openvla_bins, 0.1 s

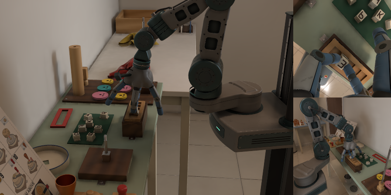R -45 34 1460, -16 90 42, 10 -40 91, 16, tips 0 -18 157, 97 0 156, 0 17 157, -97 0 156. Camera 1577, -1 -91 -41

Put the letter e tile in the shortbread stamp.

129 129 128 128 128 128 3 128 128 128 128 128 128 128 128 128 128 128 128
